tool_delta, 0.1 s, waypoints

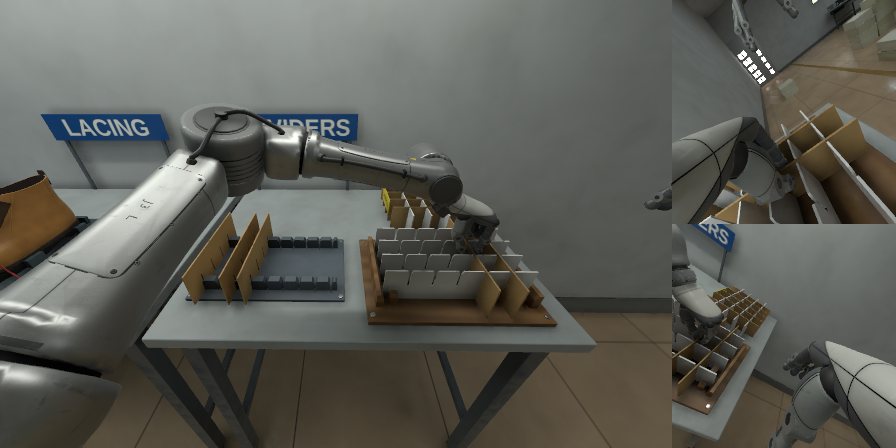R 510 188 287, 0 100 0, 15 0 99, 104, tips 9 -10 133, 25 112 135, 7 113 135, -11 113 131. L 299 358 429, 11 99 0, -99 11 1, 0, tips 17 -41 133, 18 -59 135, 7 -49 68, -11 -47 60. Base. Head 9 33. Camera 439, 0 55 83, 100 0 0

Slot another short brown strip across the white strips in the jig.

R500500500500500500500t500500500i500500500 L500500500499500501507t499507500i499492499m500500505r500502506 B500500500 E498501
